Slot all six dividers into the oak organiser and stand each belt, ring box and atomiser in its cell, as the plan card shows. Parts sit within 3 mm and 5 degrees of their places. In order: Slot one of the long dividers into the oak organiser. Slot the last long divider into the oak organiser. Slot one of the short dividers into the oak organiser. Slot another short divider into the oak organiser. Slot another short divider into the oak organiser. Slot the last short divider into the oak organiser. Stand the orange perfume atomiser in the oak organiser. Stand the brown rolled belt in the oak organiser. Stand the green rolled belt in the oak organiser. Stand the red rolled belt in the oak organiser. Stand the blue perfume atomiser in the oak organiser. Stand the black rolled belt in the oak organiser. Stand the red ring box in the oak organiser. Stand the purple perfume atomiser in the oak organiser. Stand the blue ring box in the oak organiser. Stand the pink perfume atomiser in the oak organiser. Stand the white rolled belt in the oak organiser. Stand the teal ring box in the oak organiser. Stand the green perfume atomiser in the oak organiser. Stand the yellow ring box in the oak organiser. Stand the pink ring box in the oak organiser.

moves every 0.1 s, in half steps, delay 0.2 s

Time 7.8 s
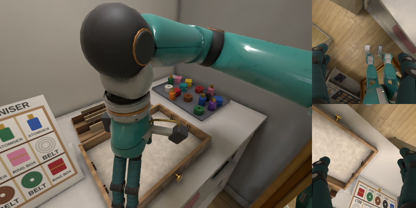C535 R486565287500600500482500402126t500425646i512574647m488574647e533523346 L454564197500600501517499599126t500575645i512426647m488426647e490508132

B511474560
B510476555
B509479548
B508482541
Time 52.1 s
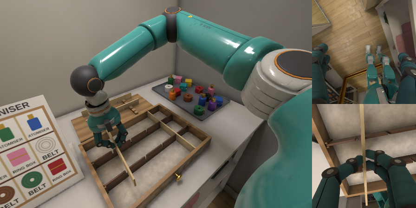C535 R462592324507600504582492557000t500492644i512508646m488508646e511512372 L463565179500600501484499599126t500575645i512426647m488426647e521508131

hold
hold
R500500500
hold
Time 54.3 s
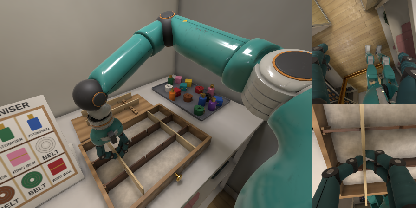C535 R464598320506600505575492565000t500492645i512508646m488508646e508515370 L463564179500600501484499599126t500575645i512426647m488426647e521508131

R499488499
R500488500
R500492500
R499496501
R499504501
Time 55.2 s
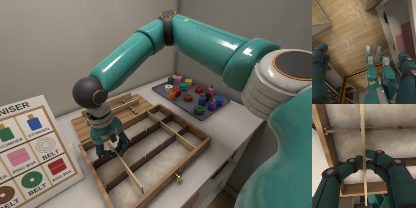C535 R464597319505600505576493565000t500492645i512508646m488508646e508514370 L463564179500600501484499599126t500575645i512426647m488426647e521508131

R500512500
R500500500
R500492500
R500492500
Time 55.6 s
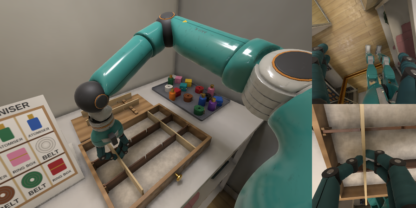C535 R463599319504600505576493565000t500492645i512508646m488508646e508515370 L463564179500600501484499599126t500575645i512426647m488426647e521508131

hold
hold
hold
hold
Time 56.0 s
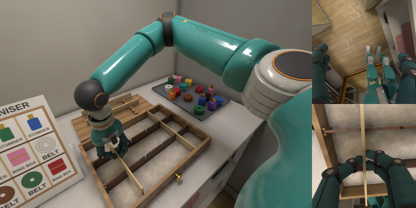C535 R464598320504600505576493565000t500492645i512508646m488508646e508515370 L463564179500600501484499599126t500575645i512426647m488426647e521508131

R500494500
R500490500
R500488500
R501490501500500497500
hold
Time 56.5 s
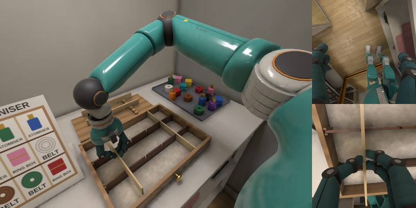C535 R463597319504600505576493565000t500492645i512508646m488508646e508515370 L463564179500600501484499599126t500575645i512426647m488426647e521508131

R499504501
R500510500
R500512500
R500512500
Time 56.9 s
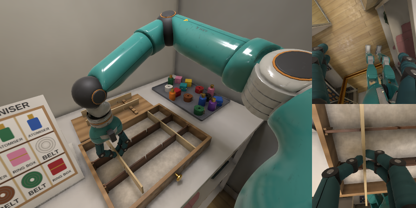C535 R464596320505600505576492565000t500492645i512508646m488508646e508514370 L463564179500600501484499599126t500575645i512426647m488426647e521508131

R499512501
R499512501
R500498500
R499490501
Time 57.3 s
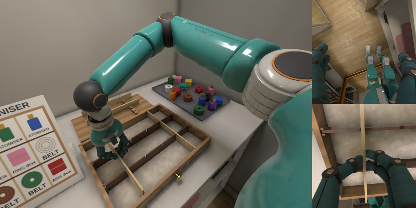C535 R464598320505600505576492565000t500492645i512508646m488508646e508515370 L463564179500600501484499599126t500575645i512426647m488426647e521508131

hold
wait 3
R500498500
R500492500
R500490500497500500500
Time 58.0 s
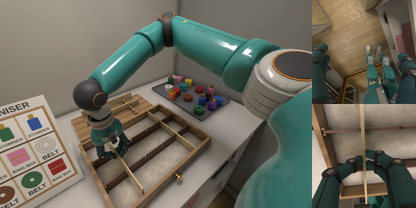C535 R464598320505600505576492565000t500492645i512508646m488508646e508515370 L463564179500600501484499599126t500575645i512426647m488426647e521508131

R501490499496500498500
hold
R500500500499502499500
R500508500
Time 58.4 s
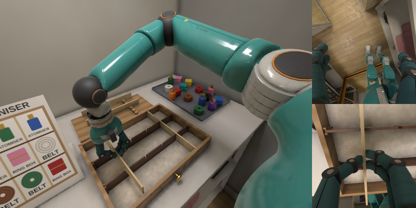C535 R464596320506600504576493565000t500492645i512508646m488508646e509515371 L463564179500600501484499599126t500575645i512426647m488426647e521508131

R500512500499500499500t500521489
R500512500
R500510500
R500512500
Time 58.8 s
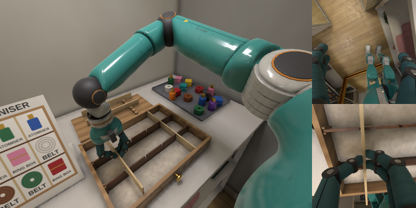C535 R464597319507600503576493565000t500492645i512508646m488508646e508515371 L463564179500600501484499599126t500575645i512426647m488426647e521508131

R501512499
R500512500
R500512500
R500512500
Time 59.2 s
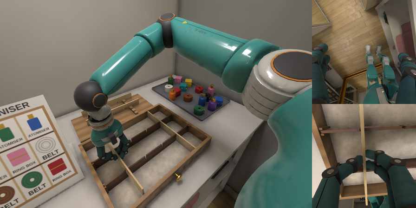C535 R464600320507600503576493565000t500492645i512508646m488508646e508516370 L463564179500600501484499599126t500575645i512426647m488426647e521508131

R499510499
R499510499
R500510500
R500512500
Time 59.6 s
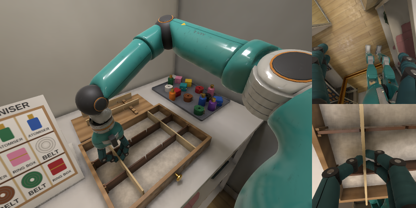C535 R464602320507600503576493565000t500492645i512508646m488508646e507517370 L463564179500600501484499599126t500575645i512426647m488426647e521508131

R500494500
R500486500
hold
hold
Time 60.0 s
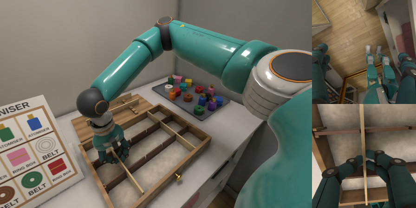C535 R464603319507600503576493565000t500492645i512508646m488508646e507518370 L463565179500600501484499599126t500575645i512426647m488426647e521508131

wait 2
R501498499501500501500
R501498499503500503500
R501502499503500503500
R501506499
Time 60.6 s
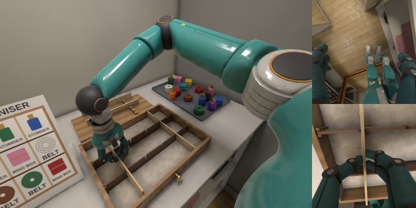C535 R464602319506600503576493565000t500492645i512508646m488508646e507517370 L463564179500600501484499599126t500575645i512426647m488426647e521508131

R501510499
R501512499
R500512500
R501510499
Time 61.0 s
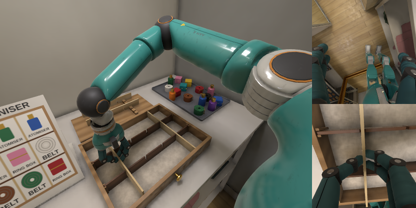C535 R464603319505600504576493565000t500492645i512508646m488508646e507518370 L463564179500600501484499599126t500575645i512426647m488426647e521508131

R501510499
R500510500
R501510499
hold
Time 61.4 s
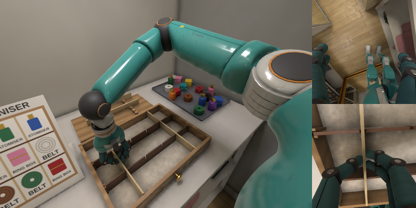C535 R464605319505600504576493565000t500492645i512508646m488508646e506519370 L463564179500600501484499599126t500575645i512426647m488426647e521508131

R500500500
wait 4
R500504500
R501506499
hold
hold
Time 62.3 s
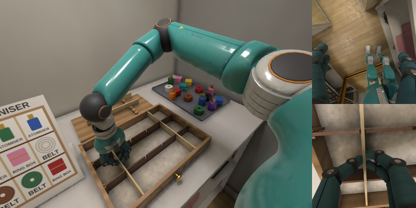C535 R464607319505600504576493565000t500492645i512508646m488508646e506519370 L463564179500600501484499599126t500575645i512426647m488426647e521508131

R500500500 L500492500
hold
L500494500500500503500
hold
Rt500515493i500487494m500486494 L500500500500500500500
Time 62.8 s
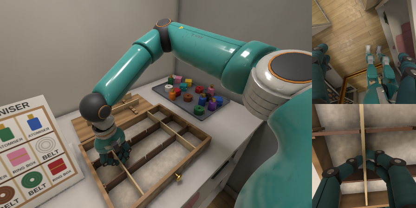C535 R464607319505600504576493565000t500492645i512508646m488508646e506519370 L463563179500600501484499599126t500575645i512426647m488426647e521507131

Rt500504498i500496498m500496498
Rt500499500i500501500m500501500
Rt500498500i500502500m500502500
Rt500497500i500503500m500503500
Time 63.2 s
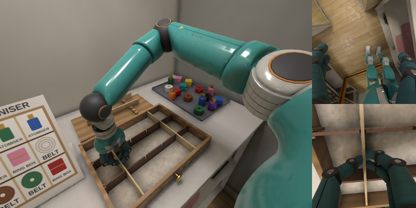C535 R464607319505600504576493565001t500491645i512509646m488509646e506519370 L463563179499600501484499599126t500575645i512426647m488426647e521507131

Rt500497500i500503500m500503500
hold
Rt500497500m500502500
R499494501i500502500m500502500
R500474503500502500500t500498500
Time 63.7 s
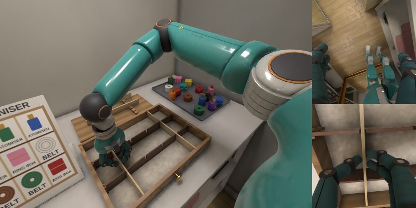C535 R464607319505600504576493565008t500487645i512513646m488512646e506519370 L463563179499600501484499599126t500575645i512426647m488426647e521507131

R500456508500506503500t500498500m500502500
R499454525500516503500
R496462544500526500500
R499478558499532499500i500501500
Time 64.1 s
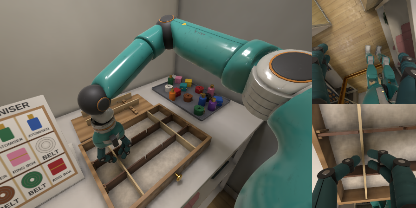C535 R464600321504600504578494562013t500484645i512514646m488514646e508517371 L463563179499600501484499599126t500575645i512426647m488426647e521507131

R500492565500536500500
R502500568500538500500
R502500568500538500500
R502500568500540500500
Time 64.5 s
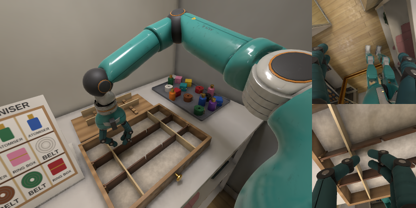C535 R463596333505600503591495541014t500484645i512515646m488515646e516514375 L463563179499600501484499599126t500575645i512426647m488426647e521507131

R501500567500538500500
R498500564500538500500
R494502565500538500500
R490500563500538500500
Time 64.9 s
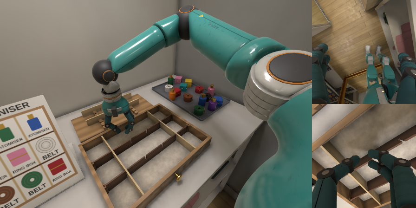C535 R464596348505600501599495514014t500484645i512515646m488515646e523512378 L463563179499600501484499599126t500575645i512426647m488426647e521507131

R486500562500538500500
R481500560500538500500
R476500560500538500500
R472500558501538499500
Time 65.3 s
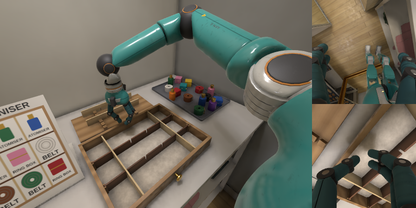C535 R461597361506600498599494485014t500484645i512515646m488515646e526511379 L463563179499600501484499599126t500575645i512426647m488426647e521507131

R467500556501538499500
R466500555501536501500
R463500555501538501500e474506489
R462500556500538500500e465512486
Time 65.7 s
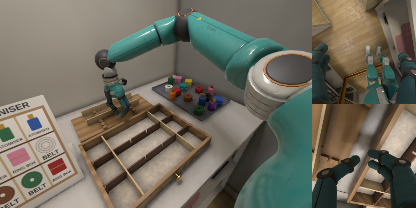C535 R455597373506600497590493458014t500484645i512515646m488515646e523513379 L463563179499600501484499599126t500575645i512426647m488426647e521507131

R460498555500536500500
R466502555501536501500 L500500500
R471502551501534501500
R478500541500528500500
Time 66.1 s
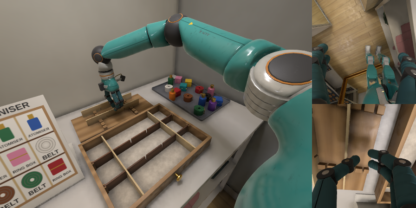C535 R447596384505600495577493437014t500484645i512515646m488515646e516517376 L463563179499600501484499599126t500575645i512426647m488426647e521507131

R484498528500520500500
R494500514
hold
hold
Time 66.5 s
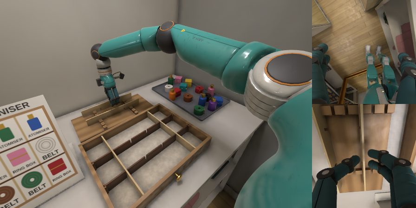C535 R442597393503600494562493422014t500484645i512515646m488515646e510521373 L463563179499600501484499599126t500575645i512426647m488426647e521507131

hold
hold
R501514499
R503530497501500499500
R501538499
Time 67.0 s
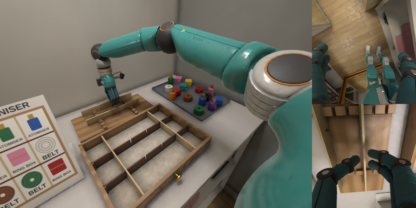C535 R442597393503600494562493422014t500484645i512515646m488515646e510521373 L463563179499600501484499599126t500575645i512426647m488426647e521507131

R499536499
R500532500
R500524500
R500514500
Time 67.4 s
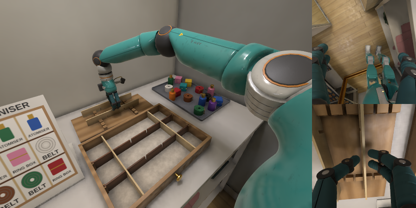C535 R443604392504600495562493422014t500484645i512515646m488515646e509524372 L463563179499600501484499599126t500575645i512426647m488426647e521507131

hold
hold
Rt500504500i500497500m500497500
Ri500496500m500496500
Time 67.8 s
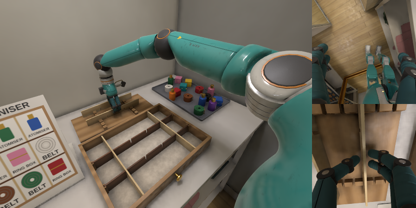C535 R443607392504600495562493422014t500484645i512515646m488515646e508526372 L463563179499600501484499599126t500575645i512426647m488426647e521507131

Rt500504500
Rt500504500i500496500m500496500
Rt500504500i500496500m500496500
Rt500504500i500496500m500496500
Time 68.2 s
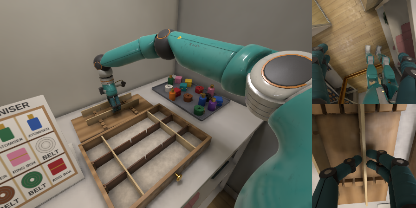C535 R443607392504600495562493422007t500488645i512512646m488512646e508526372 L463563179499600501484499599126t500575645i512426647m488426647e521507131

Rt500499500i500499500m500496500
Rt500505498i500497499m500497499
Rt500515492i500490495m500490495
Rt500524487i500484492m500485492
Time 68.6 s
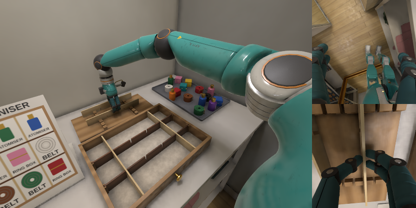C535 R443607392504600495562493422003t500489646i512509647m488509647e508526372 L463563179499600501484499599126t500575645i512426647m488426647e521507131

Rt500524486i500482491m500483491
Rm500483491
Rt500522487
hold
hold
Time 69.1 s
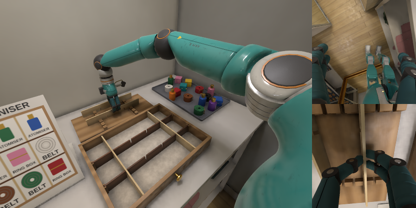C535 R443607392504600495562493422000t500492644i512508646m488508646e508526372 L463563179499600501484499599126t500575645i512426647m488426647e521507131

R501476499
R502452496500502500500
R505436485499510501500
R510440472500518500500e529458511
R515460457499528499500e528460510
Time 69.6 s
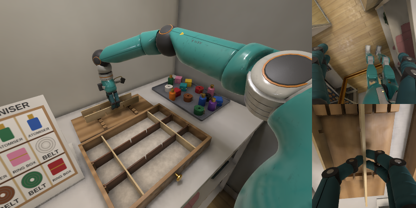C535 R443602392504600495561494421000t500492644i512508646m488508646e510524373 L463563179499600501484499599126t500575645i512426647m488426647e521507131

R515484446499534499500
R513494440497538500500
R514500438497538500500
R514500438497538500500
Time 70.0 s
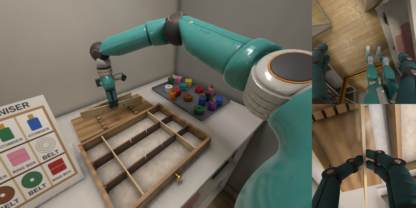C535 R446593382503600494542494410000t500492644i512508646m488508646e516516375 L463563179499600501484499599126t500575645i512426647m488426647e521507131

R514500438497538500500
R516500440496538498500
R521500443496538498500
R525500445497538500500
